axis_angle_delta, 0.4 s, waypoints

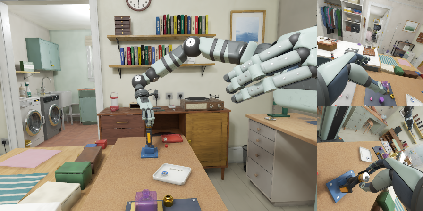R 499 -378 140, 1 0 -100, -17 99 0, 36, tips 13 15 104, 20 64 105, 5 64 105, -8 34 55. L 419 220 331, 29 -83 -48, -95 -30 -4, 81, tips 13 10 103, 18 -89 104, 3 -89 105, -11 -90 102. Base. Camera 593 450 338, -17 -98 -14, -99 17 -2

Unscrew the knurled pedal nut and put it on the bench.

right position: 0.0 -0.2 0.0; rotation: 0.01 0.00 -1.00 49.3; gripper: 3.5; thumb: 0.0 0.0 0.0; index: 0.0 0.0 0.0; middle: 0.0 0.0 0.0; ring: 0.0 0.0 0.1
left position: 0.0 0.0 0.0
base: 0.0 0.0 0.0
